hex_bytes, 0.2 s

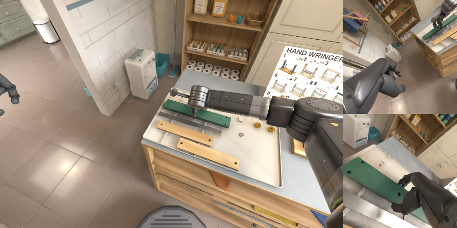R 121 566 478, 0 100 0, 38 0 93, 50, tips 15 13 125, 24 78 126, 7 78 125, -10 40 63, -21 40 57. L -403 277 255, 0 100 0, -34 0 -94, 11, tips 15 -28 124, 15 -66 125, 6 -43 74, -10 -40 66, -22 -39 60. Base. Head 0 50. Camera 1439, 0 77 63, 100 0 0

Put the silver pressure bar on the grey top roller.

8018C77C37F67FB7E2A1F7FF80E7F38008008007F77E97FC8017FF7EE7FB8017EC800800800800800800E1C800800800800800800800800800800800800800800800800800800800800
